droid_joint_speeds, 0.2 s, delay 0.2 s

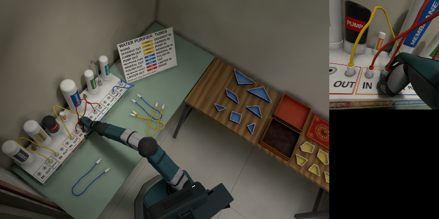R joints -23 38 91 -1 31, 699 301 46, 16 41 -90, 99 -4 16, 0, tips 20 37 105, 19 61 108, 6 44 65. Torso joints 480. Base. Camera -12 351 1580, 32 -33 -89, -56 -82 11

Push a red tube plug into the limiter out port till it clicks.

[0.01, -0.02, -0.08, 0.20, 0.09, 0.84, -0.005, -0.022, 0.004, 0.000, 0.000, 0.000, 0.000, 0.005, 0.017, 0.001, 0.000, 0.000, 0.00]
